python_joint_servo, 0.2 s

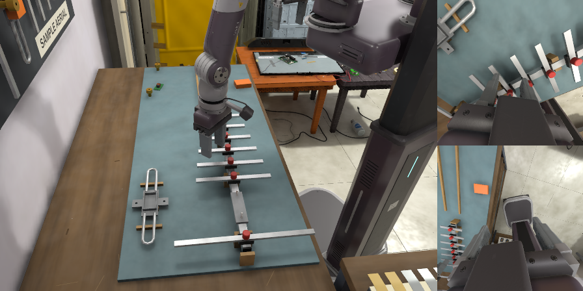R joints -42 35 5 111 0 29 42, 343 67 260, 0 0 -100, 0 -100 0, 94. L joints 90 31 59 73 1 18 -69, 60 538 101, 0 -2 -100, 38 -93 2, 47. Torso joints 832. Base. Camera -537 903 667, 66 -42 -63, -53 -85 2
right.servo_j([-0.732, 0.611, 0.088, 1.938, 0.001, 0.505, 0.731])
right.gripper.move(0.094)
left.servo_j([1.576, 0.547, 1.032, 1.271, 0.013, 0.308, -1.201])
left.gripper.move(0.047)
torso.move(0.832)
base.move(0.000, 0.000, 0.000)

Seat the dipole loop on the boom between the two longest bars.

right.servo_j([-0.731, 0.611, 0.088, 1.939, 0.001, 0.504, 0.730])
left.servo_j([1.593, 0.756, 0.885, 1.057, 0.003, 0.454, -1.504])
